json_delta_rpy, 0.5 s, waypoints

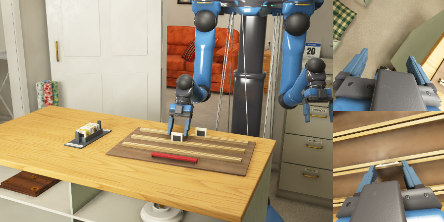R 513 -224 52, 43 -1 -90, -1 -100 0, 62. L 411 344 147, 45 17 -88, 36 -93 0, 94. Base. Camera 1997 205 629, -91 -29 -30, -31 95 1

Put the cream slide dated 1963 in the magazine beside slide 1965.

{"right": {"position": {"x": 0.2, "y": 0.1, "z": 1.8}, "grip": 0.47}, "left": {"position": {"x": 0.0, "y": -0.1, "z": 0.0}}, "base": {"forward": 0.2, "left": -0.1, "turn_left": 0.0}}
